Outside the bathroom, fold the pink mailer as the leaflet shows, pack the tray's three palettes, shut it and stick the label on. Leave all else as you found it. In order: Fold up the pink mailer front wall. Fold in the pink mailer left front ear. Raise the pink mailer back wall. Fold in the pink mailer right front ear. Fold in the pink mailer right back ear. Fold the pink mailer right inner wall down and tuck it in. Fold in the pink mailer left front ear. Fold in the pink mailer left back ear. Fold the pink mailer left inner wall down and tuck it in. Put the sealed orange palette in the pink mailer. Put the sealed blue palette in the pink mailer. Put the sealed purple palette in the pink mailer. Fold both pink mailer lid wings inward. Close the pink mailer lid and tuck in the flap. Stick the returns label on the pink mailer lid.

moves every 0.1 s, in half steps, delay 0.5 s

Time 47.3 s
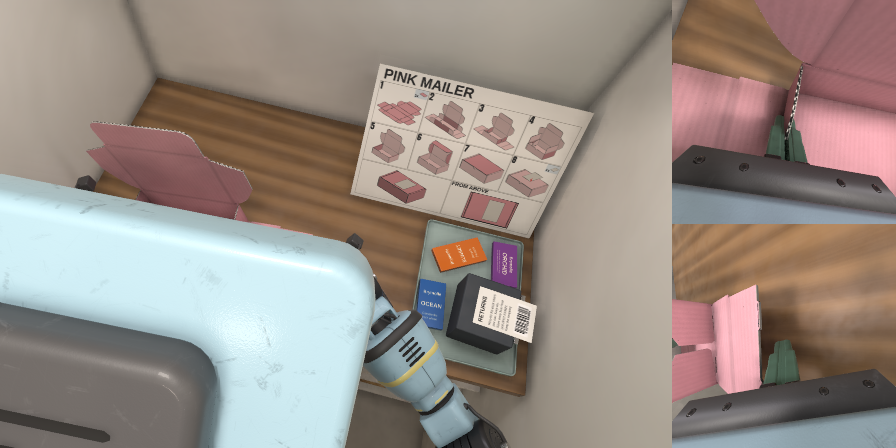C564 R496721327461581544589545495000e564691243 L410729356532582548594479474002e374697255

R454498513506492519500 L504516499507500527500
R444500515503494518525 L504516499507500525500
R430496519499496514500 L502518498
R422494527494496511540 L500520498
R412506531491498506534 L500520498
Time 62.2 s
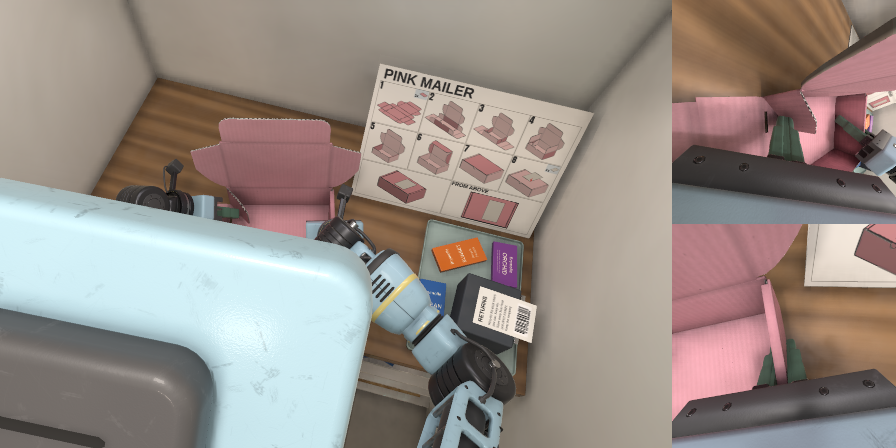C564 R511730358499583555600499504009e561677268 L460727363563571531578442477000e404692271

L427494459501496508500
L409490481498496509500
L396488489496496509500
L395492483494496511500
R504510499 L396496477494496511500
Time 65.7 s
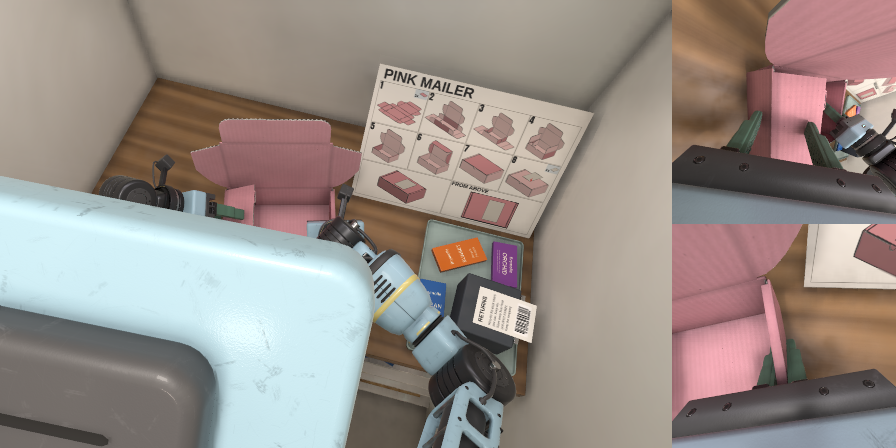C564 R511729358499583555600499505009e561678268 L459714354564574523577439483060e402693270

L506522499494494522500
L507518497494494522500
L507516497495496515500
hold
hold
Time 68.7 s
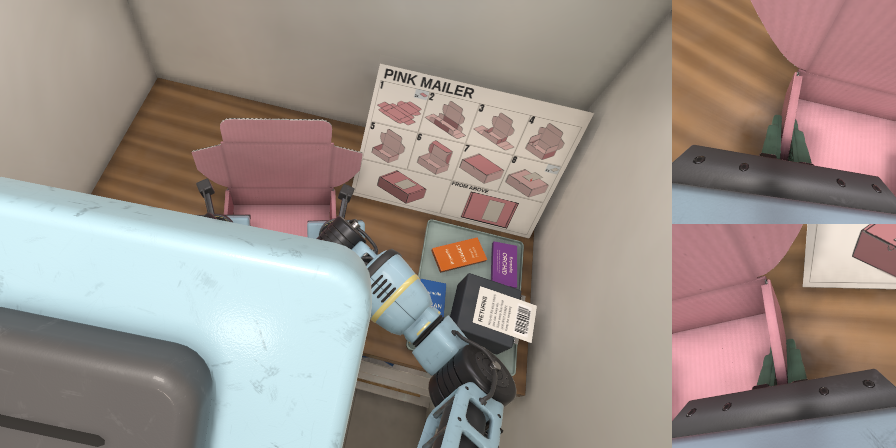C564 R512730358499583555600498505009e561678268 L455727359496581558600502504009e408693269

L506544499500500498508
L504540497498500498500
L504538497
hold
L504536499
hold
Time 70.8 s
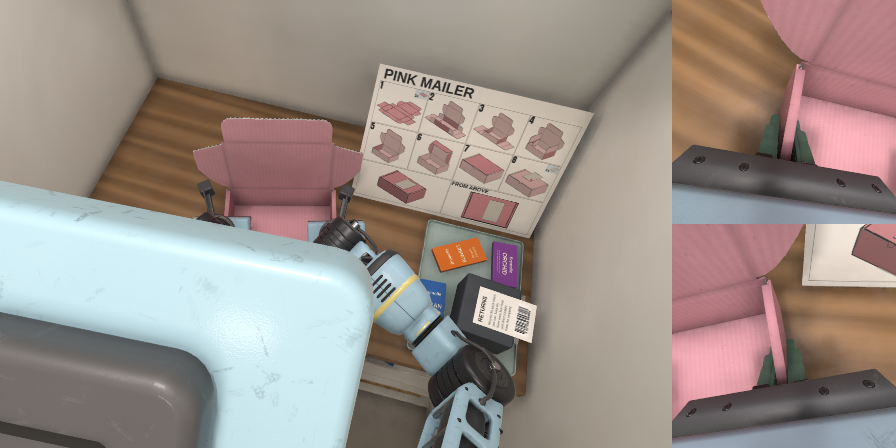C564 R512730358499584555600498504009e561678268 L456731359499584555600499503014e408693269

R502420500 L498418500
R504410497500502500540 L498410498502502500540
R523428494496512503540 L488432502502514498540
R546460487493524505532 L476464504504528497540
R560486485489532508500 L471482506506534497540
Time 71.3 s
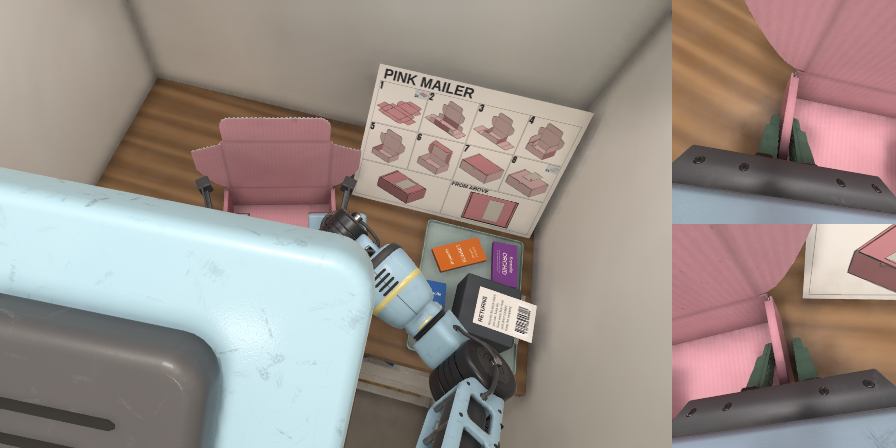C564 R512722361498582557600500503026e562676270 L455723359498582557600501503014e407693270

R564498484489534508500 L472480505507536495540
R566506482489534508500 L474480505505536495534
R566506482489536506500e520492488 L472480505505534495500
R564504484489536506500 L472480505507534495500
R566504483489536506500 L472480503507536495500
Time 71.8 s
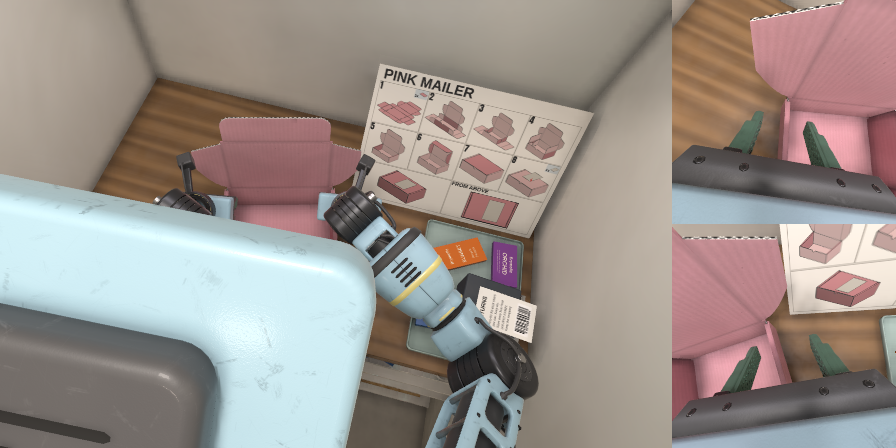C564 R519706359503583555600503491072e567670271 L451707360507580559599499489064e403691272

R566506482489534508500 L472480503505536495500
R566506482487534508500 L474478503506532497500
R566504483487534508500 L484488503504520497500
R566502483489536506500
R568504483489536506500
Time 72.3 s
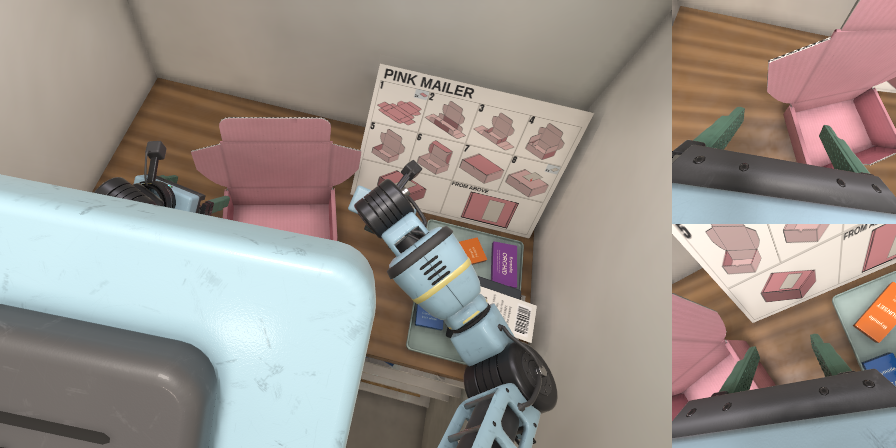C564 R536705355513589544591507459072e572669268 L444700361530575558590496457105e388691272

R568504483489534508500
R566502483489534508500 L500504498
R564502482489534506500
R564502482489536506500
R566502483491536508500e512484500
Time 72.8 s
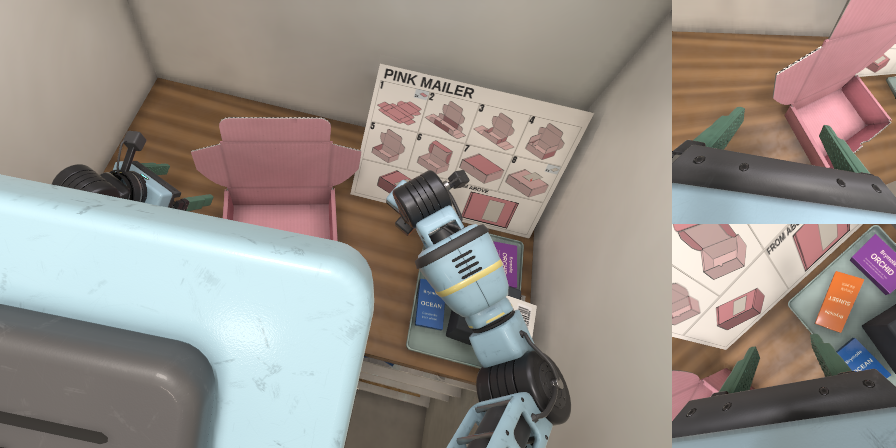C564 R554706350519594530572507431072e576667265 L440696362543573554581496441105e379688273

R566506483491534508500
R562514484491532506500
R541552488493522503500
R517580495496510501500
R504564497
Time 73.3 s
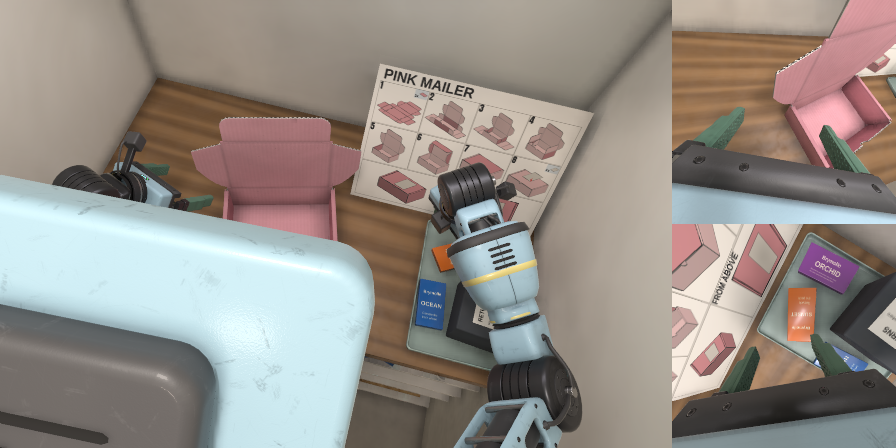C564 R574706345518597513543504410072e579664264 L440696362543573554581496441105e379688273

R500524500500500500500
hold
hold
hold
hold
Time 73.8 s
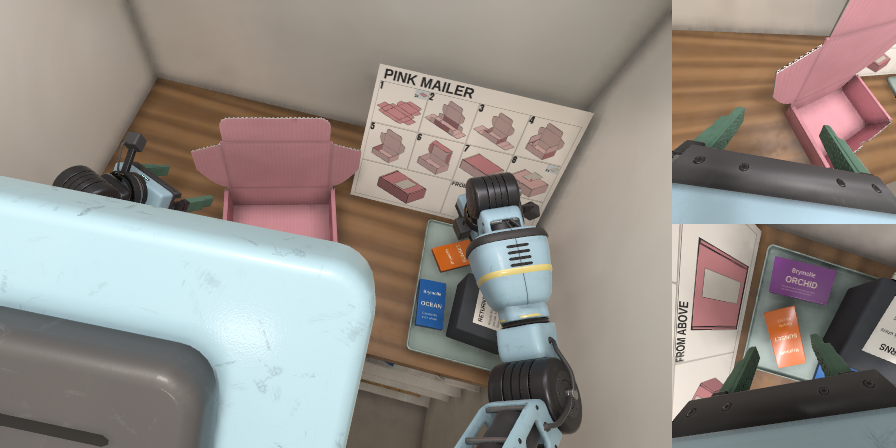C564 R583717343517599504527500404072e578665263 L440697362543573553581496441105e379688273

hold
R502500498 L500502498
hold
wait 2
R502542500
R504580499
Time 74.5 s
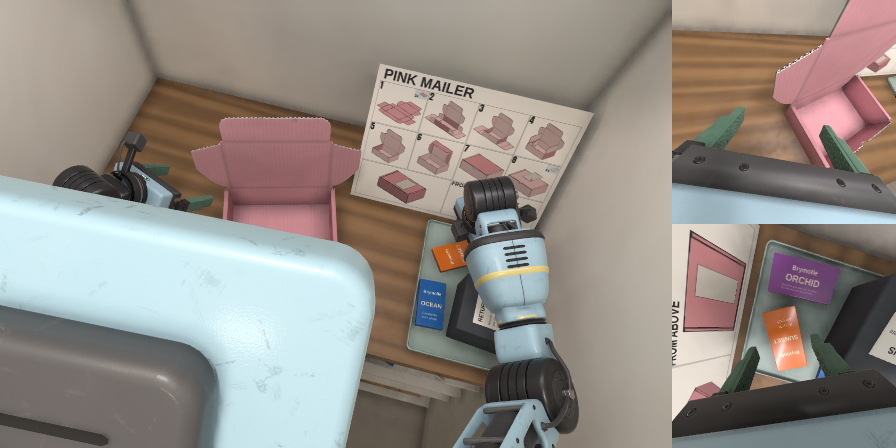C564 R583718343517599505527500404072e578666263 L440696362543573554581496441105e379688273

R502574500
R500538502
R500514500
hold
hold
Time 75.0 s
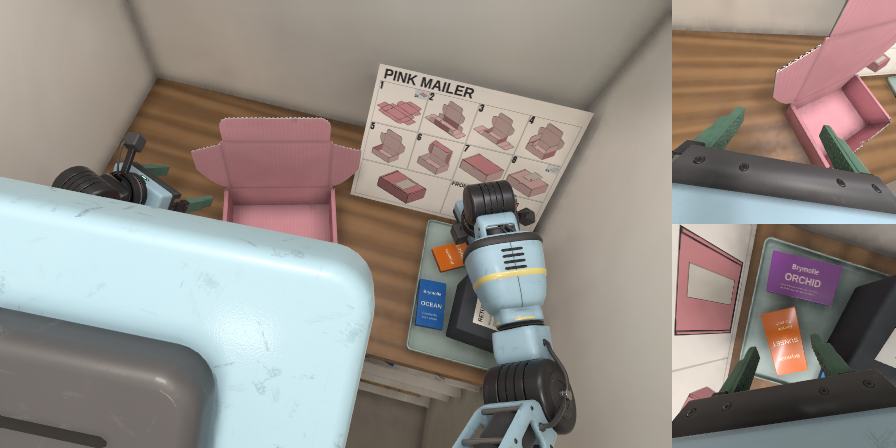C564 R583724343516599505527500404072e577667263 L440697362543573554581496441105e379688273

R500502500500500500460
R500502500500500500460
R500502500500500500460
R500502500500500500460
R500502500500500500490
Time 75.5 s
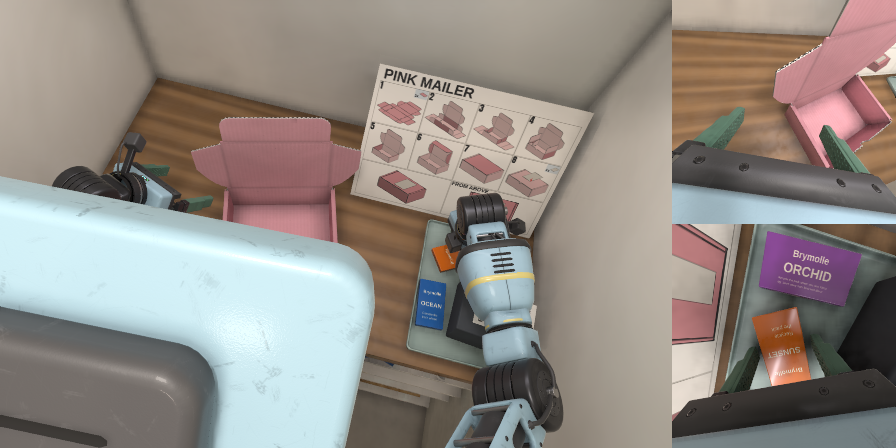C564 R583731343517598505527500404072e574670263 L440697362543573554581496441105e379688273

R500502500500500500490
R500490500500500500490
R500466500
R500434502
R500408500e525468501
R488404500500496500500e523468504
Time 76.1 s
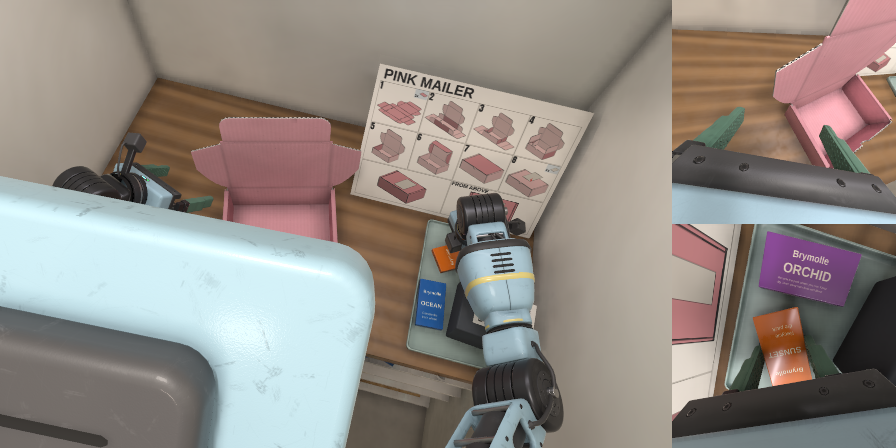C564 R583731343517598505527500404055e575670263 L440697362543573553581496441105e379688273

R466418504500488500500
R439448510498476500500
R419476513498468500500
R407496513500464500500
R403500514500462500500
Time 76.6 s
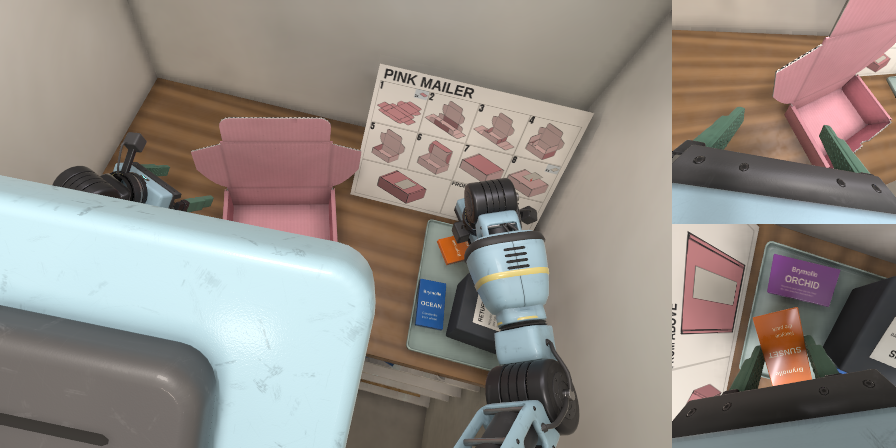C564 R583716343517598505527501404055e578666263 L440697362543573554581496441105e379688273

R403500514500462500500
R405500514500462500500
R405502514500462500500
R403500514500464500500e467502529
R403500514498464502500
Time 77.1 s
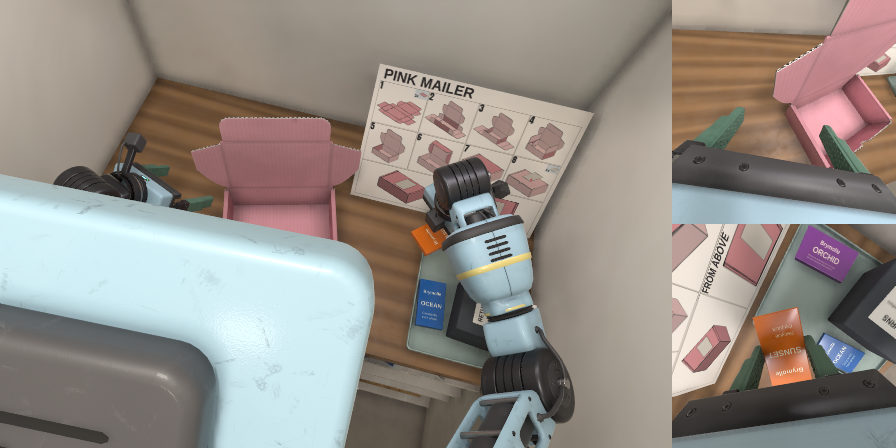C564 R564707346515598509551500414055e576665266 L440697362543573553581496441105e379688273

R403500512498462502500
R405500514500462500500
R405500514500462500500
R405500514500462500500
R405500512500462500500
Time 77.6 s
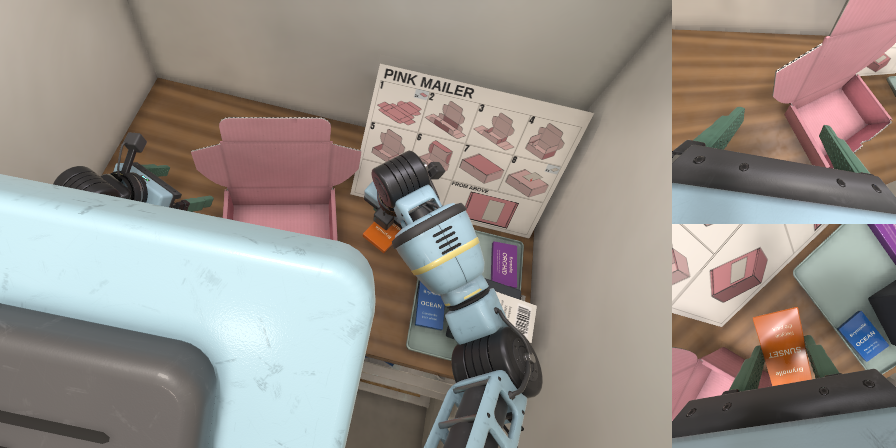C564 R536707350511598514580500440055e565667275 L440697362543573553581496441105e379689273

R405500512500464500500
R405500514500464502500
R405504514500464502500
R407512513500464500500
R429538509500472500500e452496513
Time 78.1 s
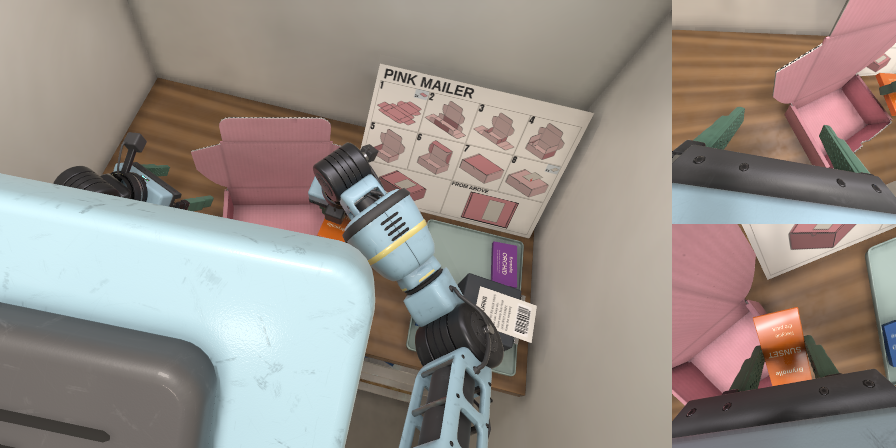C564 R510707353505598516596499471055e552667283 L440697362543573554581496441105e379689273

R462574505502484500500
R492578500
R502544498
hold
hold
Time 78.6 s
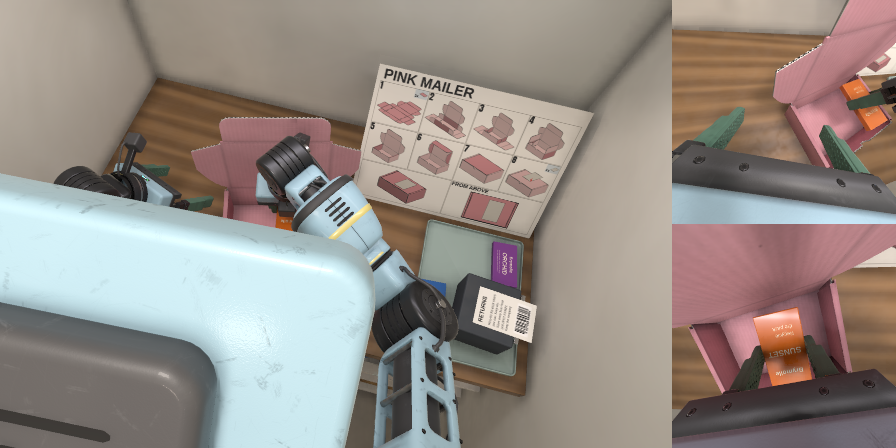C564 R486710356500599517600500503055e536665289 L440697362543573554581496441105e379688273

hold
R496534499
R494562499
R494558499
R498528500500500502515
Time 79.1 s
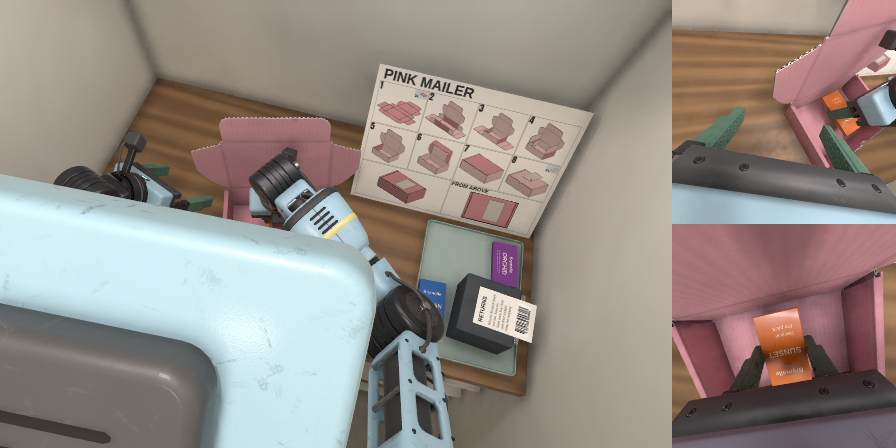C564 R485720357499598518600500505055e535668287 L440697362543573554581496441105e379688273

R500510500
hold
hold
R500496500
R500480500
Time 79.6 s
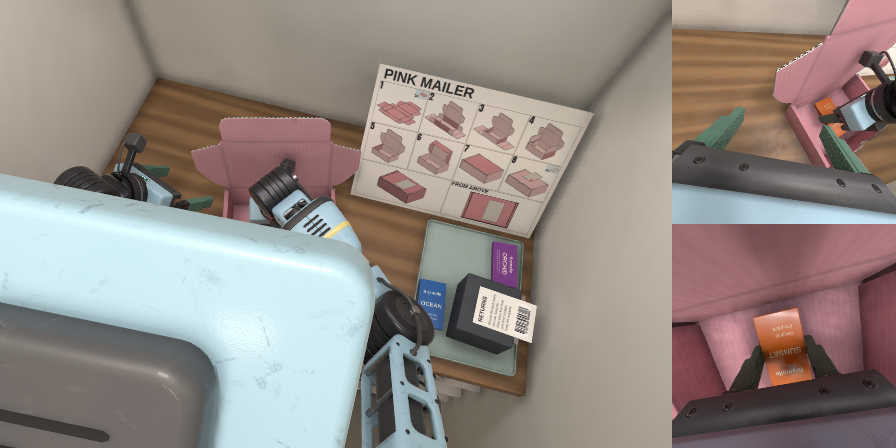C564 R484731356499598518600500505059e531671286 L440697362543573553581496441105e379688273

R500458502
R500432502
R500416500
R498408500
R498414500e512466520
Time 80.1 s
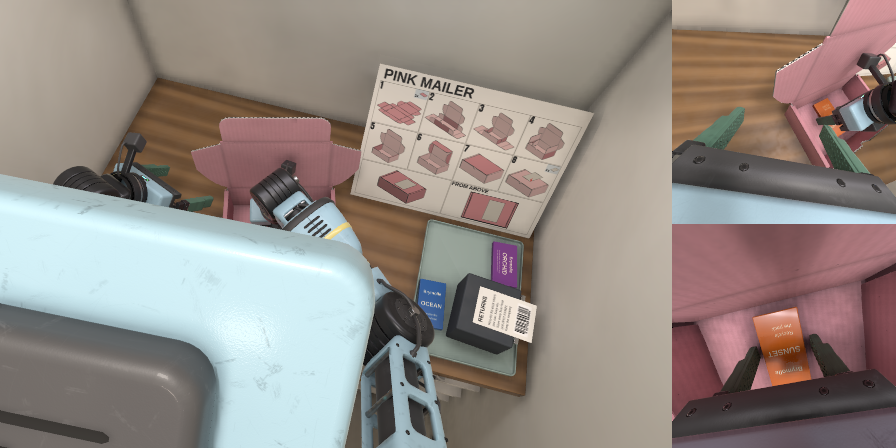C564 R484730356499598517600501505070e532672285 L440697362543573553581496441105e379688273

R500446500
hold
hold
hold
hold
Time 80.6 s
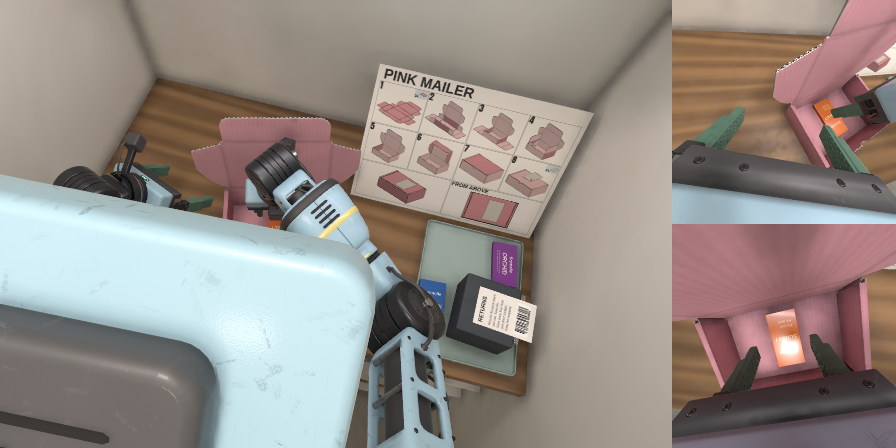C564 R484710357499598518600501505070e535667288 L440697362543573554581496441105e379688273

Re484516493
Re470532483
R498500498e464538480
Re462536481
R500502500e460532481
Re458528481
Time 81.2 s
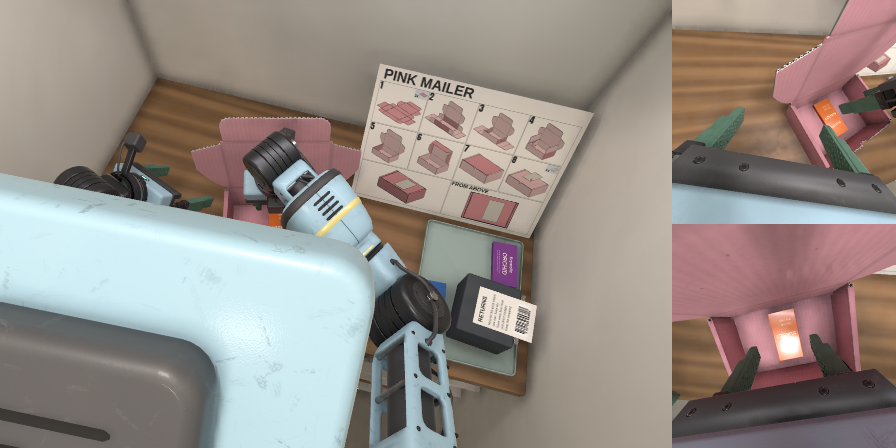C564 R484706357499598518600500505070e536664290 L440697362543573554581496441105e379689273

Re456526480
Re452524481
Re452518481
Re452514483
hold
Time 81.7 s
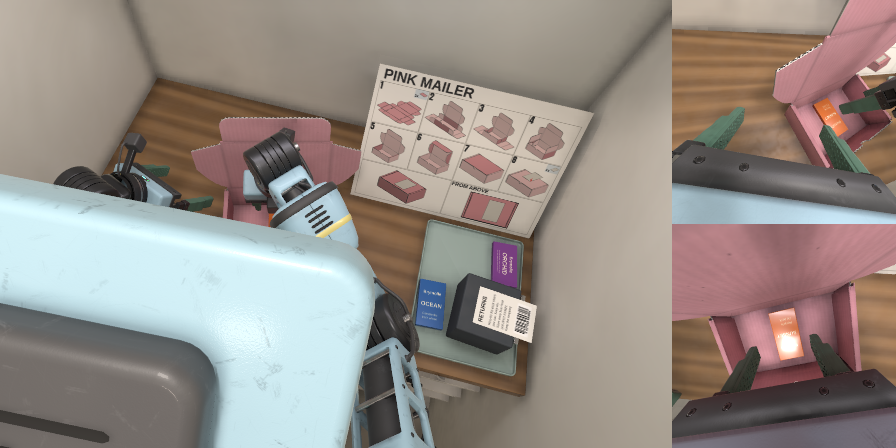C564 R484706357498598517600501505070e524674284 L440697362543573554581496441105e379688273

R500502498500500498500
hold
hold
hold
R522500490510490500540
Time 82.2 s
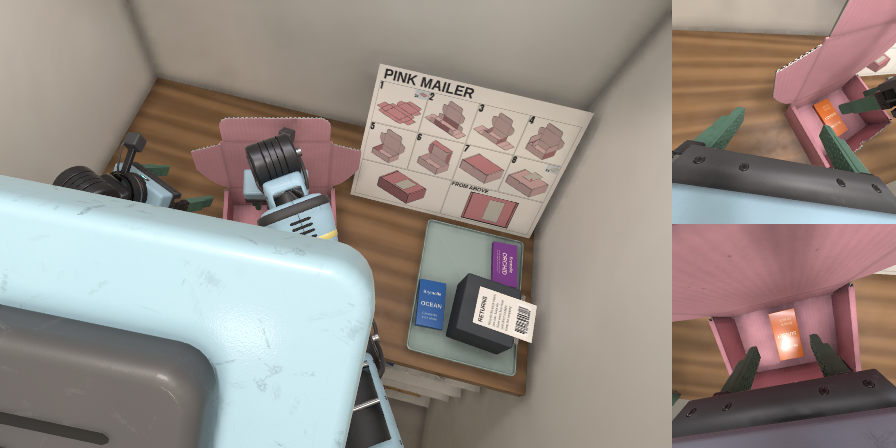C564 R484706357498598517600501505070e514678281 L440697362543573554581496441105e379688273

R545500477521478502500e546552453
R555502469525472503500
R551500470525472503500
R552500472525474501500
R552500472523474502500
R557500469518470501500
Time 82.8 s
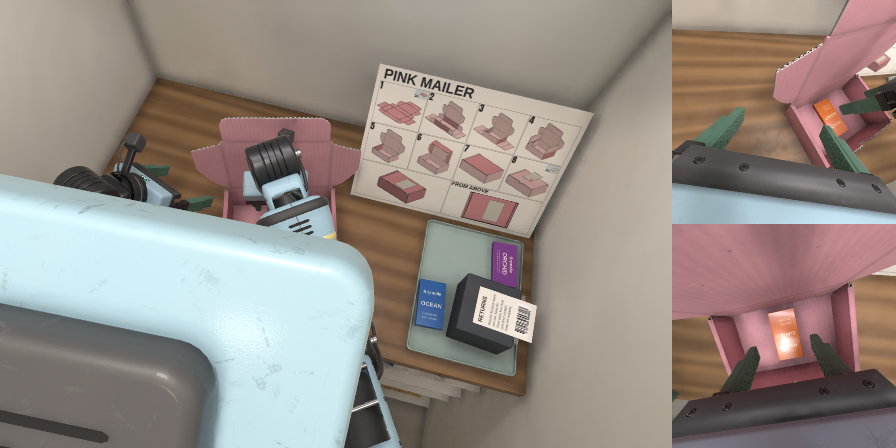C564 R485706356499598520600500507078e515680279 L440697362543573553581496441105e379688273

R564500463514468497500
R568500463509466494500
R568502463505464495500
R570500462505464493500
R570500462505466493500
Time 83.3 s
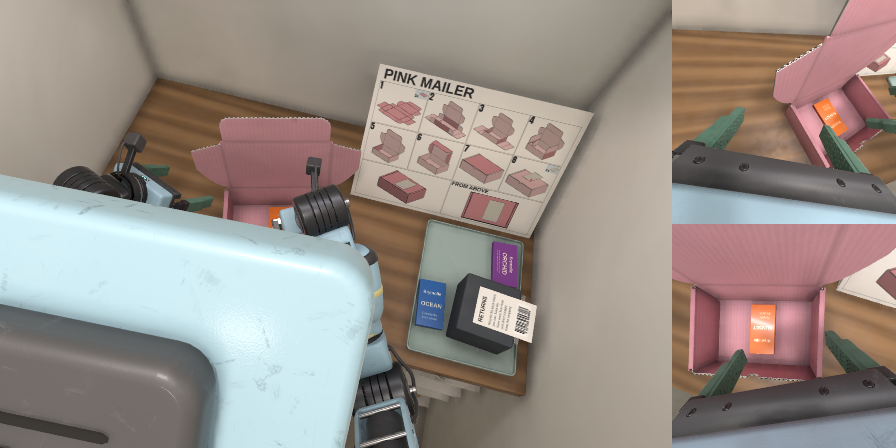C564 R501706347487590542594497534110e536694260 L440697362543573553581496441105e378688273

R570500462505466493500
R572500462503466493500
R572500460501464494500
R568500463499466494500
R567502465493468493500e549472479
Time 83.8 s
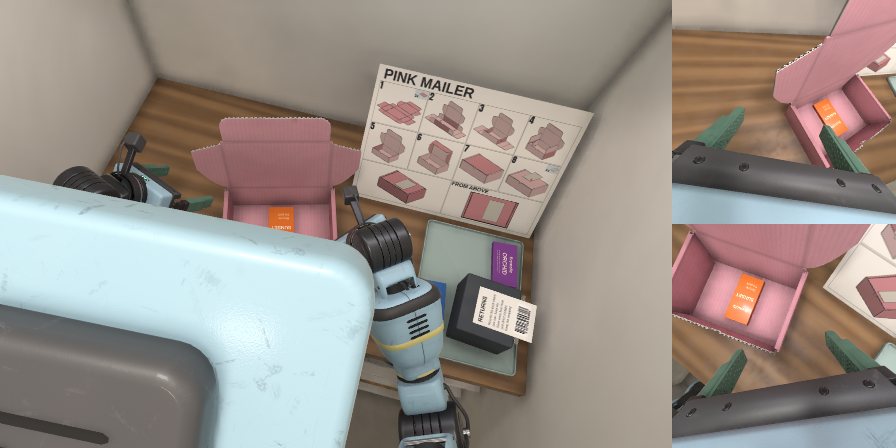C564 R519706337478588543578489562110e556694248 L440697362543573553581496441105e378688273

R559500468487470494500e539472493
R535500481489480498500
hold
R500502498
hold
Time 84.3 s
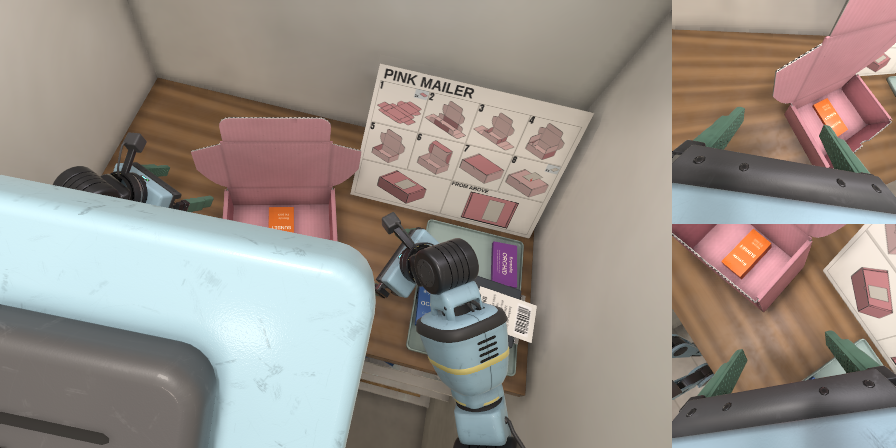C564 R538706327471589536553484583110e572687238 L440697362543573553581496441105e379688273

hold
hold
Re490508502
Re474520505
Re461528507
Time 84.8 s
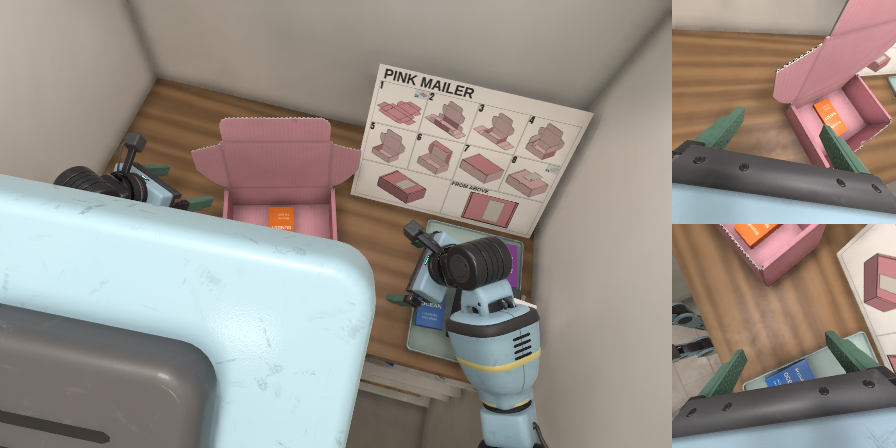C564 R544706323468591527543488590110e576684238 L440697362543573553581496441105e379688273

Re455530509
Re465522507
hold
R502500500500500498500
hold
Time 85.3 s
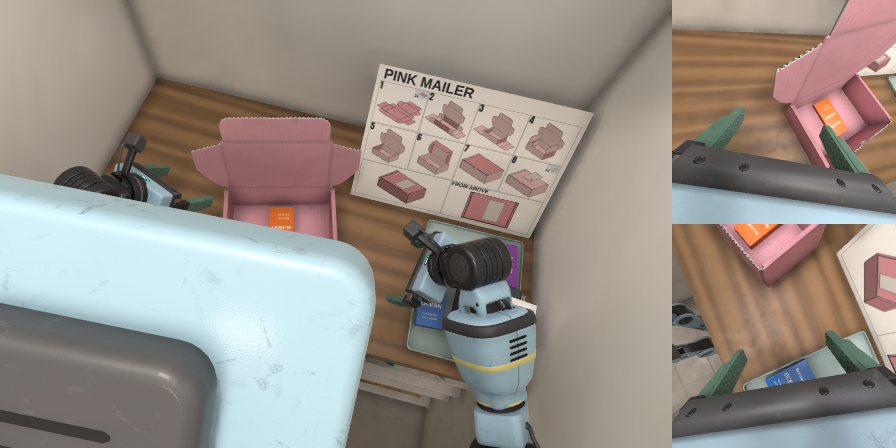C564 R544706323468591527543488590110e571688239 L440697362543573553581496441105e379689273

R500500500
hold
R506504497498498500500
R522518488494490499500e535480491
R539530478489482496500e548470487
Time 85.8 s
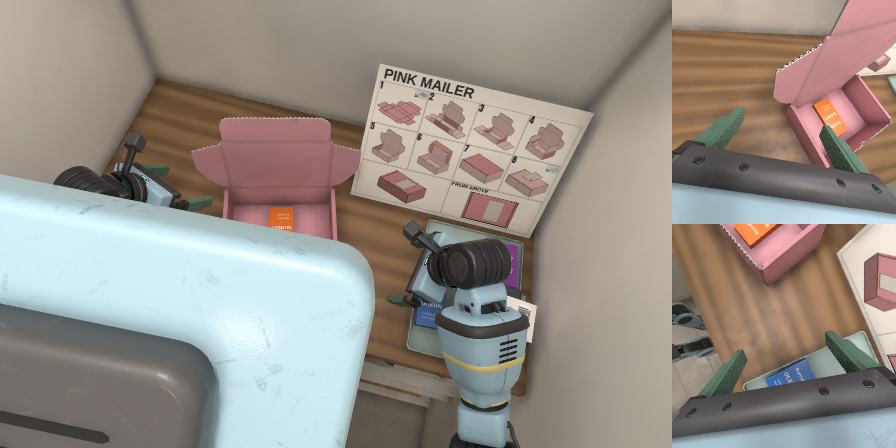C564 R545706323469591527543488590110e566691239 L440697362543573553581496441105e379688273

R546534475487476494500e549466489
R545534477487476496500e547462491
R544536475487478496500
R541530478489480496500
R522516488
R507504497
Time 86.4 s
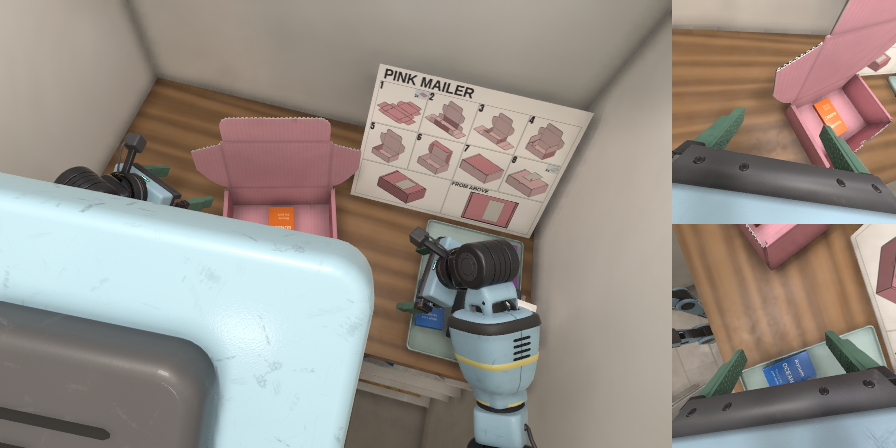C564 R551711319469593517532493595110e574685237 L440697362543573554581496441105e379689273

R500500500500500500500
R500500500
R500512500
R498552498
R495578497
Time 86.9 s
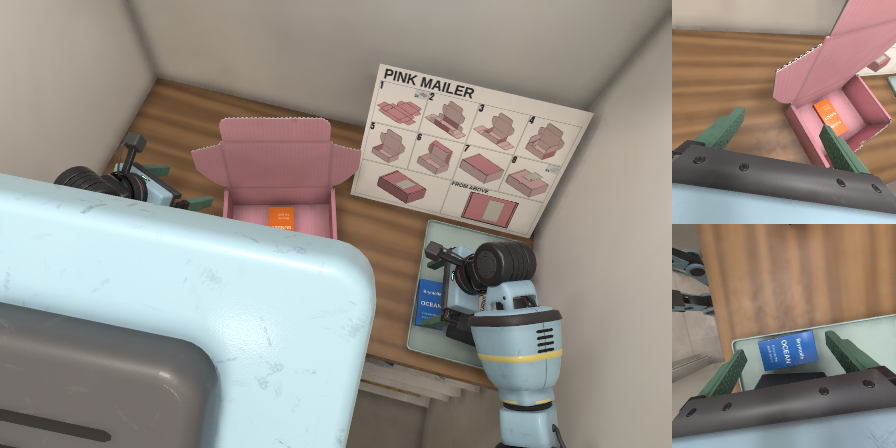C564 R559717315469595506519500598110e580681236 L440697362543573553581496441105e379689273

R496562499
R500532500
R500512500
hold
hold
R500500500498498500460
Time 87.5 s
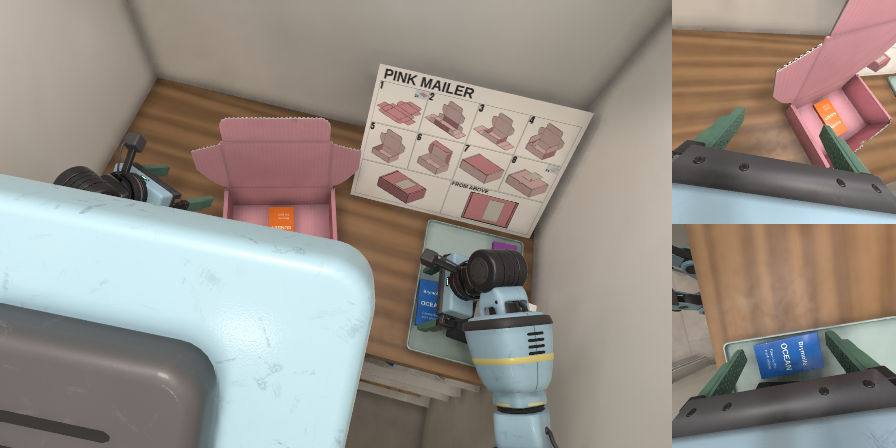C564 R558727315469595506518500598110e578683235 L440697362543573553581496441105e379689273

R500500500498498500460
R498502500500500500460
R498502500500500500490
R498494500500500500490
R496476501500500500490
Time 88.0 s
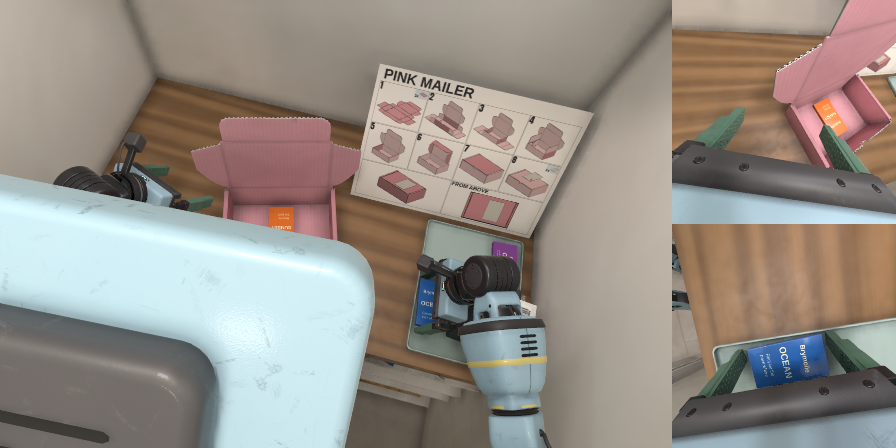C564 R558731315469595506519499598110e577684235 L440697362543573553581496441105e379689273

R487454507502504500500
R463436521504516501500
R441432533507528503500
R432442541509534504500
R432458541507536505500e457524529
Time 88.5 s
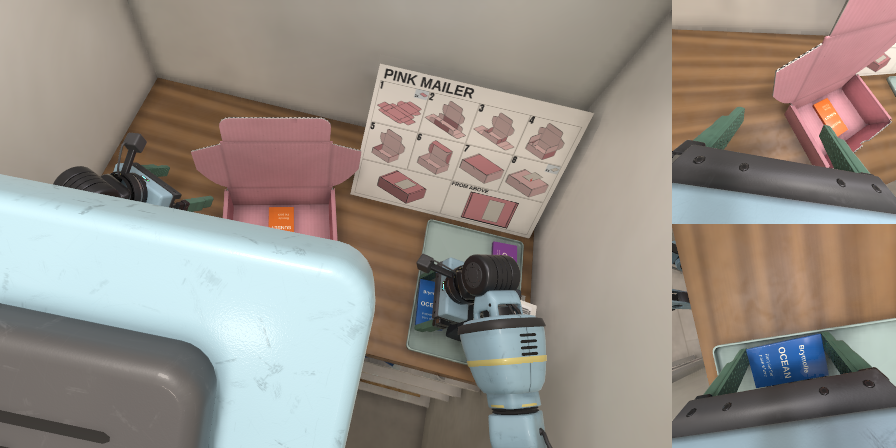C564 R558730315469595506518500598099e577684235 L440697362543573553581496441105e379689273

R430468542507536505500
R430472542507534505500
R431476542507534505500
R431476542505536503500
R430482542503536504500
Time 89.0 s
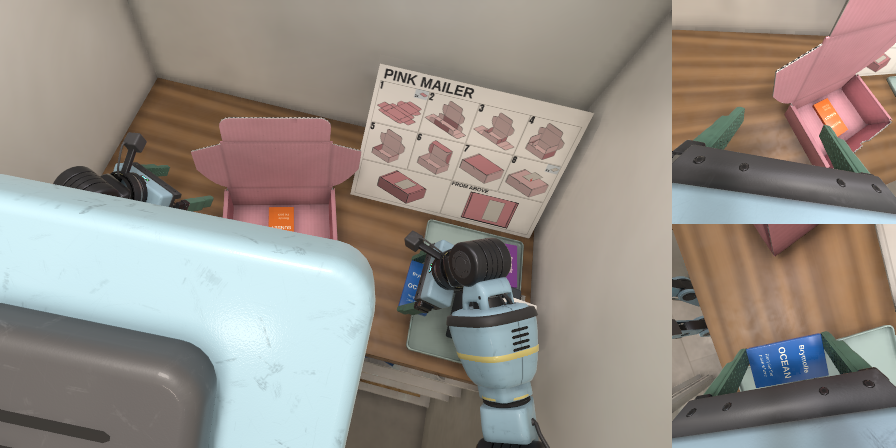C564 R547715321470594515535496593099e574685239 L440697362543573554581496441105e379688273

R431488542501536504500
R431494542496536503500
R430496542496534503500
R431498542496534503500
R432498539496536503500
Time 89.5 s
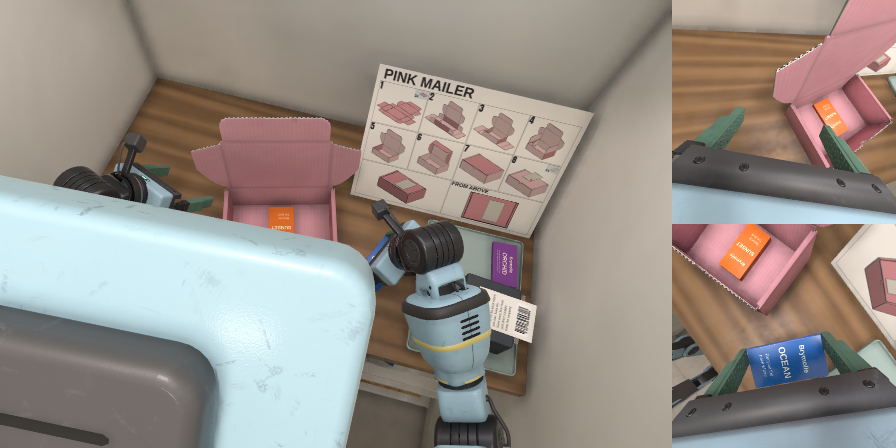C564 R527707333475592531567493574099e558691250 L440697362543573553581496441105e379688273

R432498539494536501500
R432502539494534501500
R432502541494534499500
R432504541492536500500
R432506539492536500500
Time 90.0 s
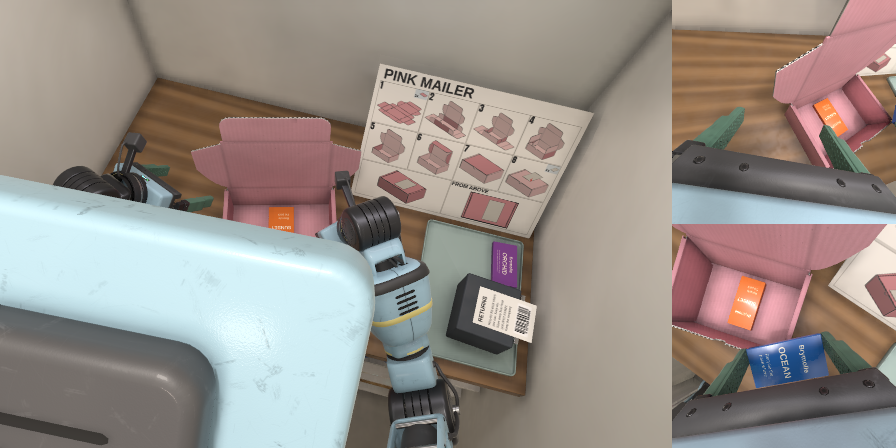C564 R509706345483592535587498549099e540691262 L440697362543573554581496441105e379688273

R439522534494530501500
R461556522498518500500
R485576509500508500500
R498552500 L502500500
R500516500
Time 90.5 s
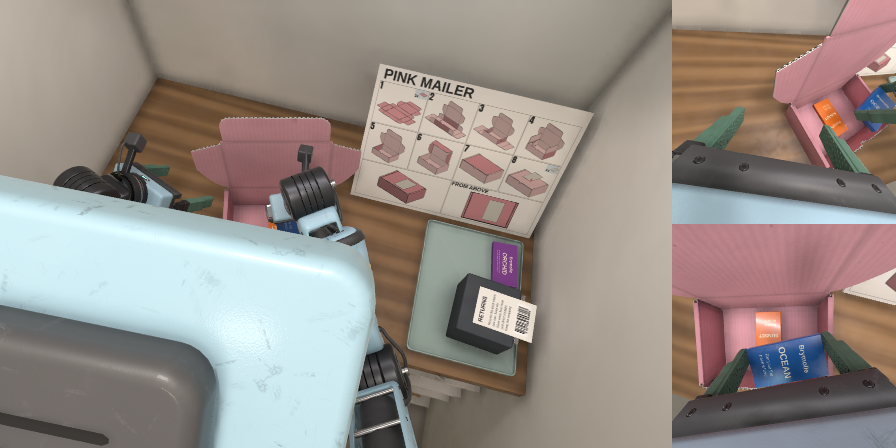C564 R492706355493594533598500520099e524687272 L440697362543573554581496441105e379688273

hold
hold
R504526501
R506548501
R506546499
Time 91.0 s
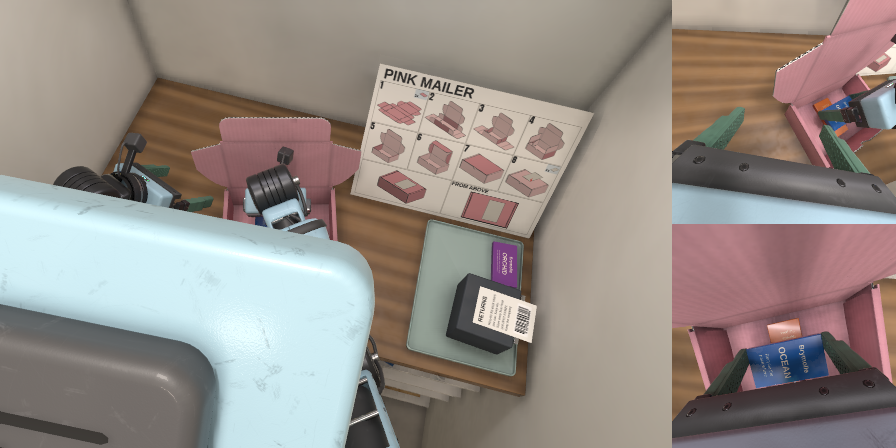C564 R483718360498595531600500505099e515684274 L440697362543573553581496441105e379688273

R502526500500502500514
hold
R498502500500500500500
R500500500
R500496500
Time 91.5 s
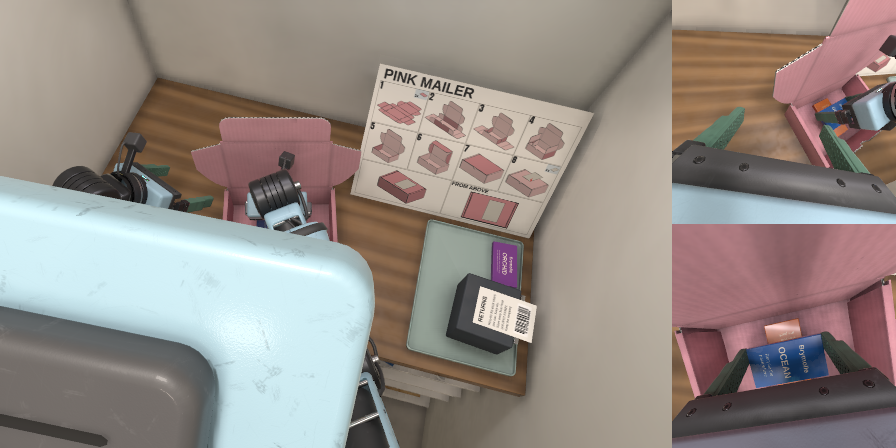C564 R484724360498595531600500505099e515685273 L440697362543573553581496441105e379688273

R500480500
R500456500
R500424500
R506404499500502500497
R529420494507512503500
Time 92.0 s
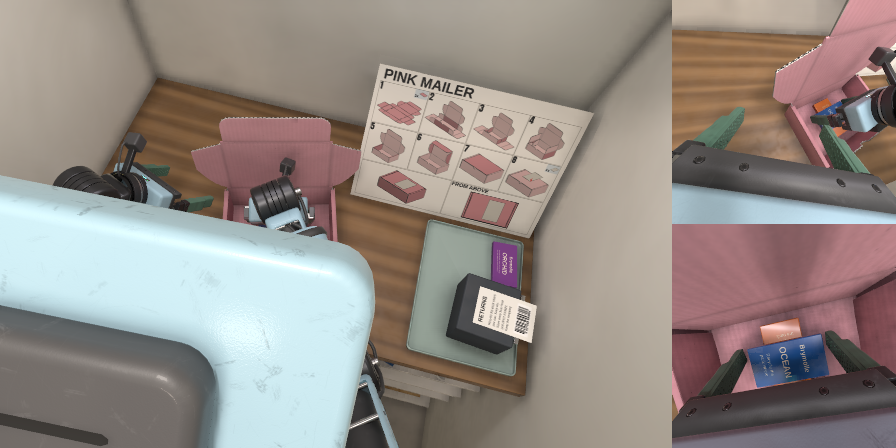C564 R484727360498595531600500505110e515686272 L440697362543573553581496441105e379688273

R557452491513524506500
R575482486516530507500
R581494485518532507500
R583500484520534508500
R583500486520534508500
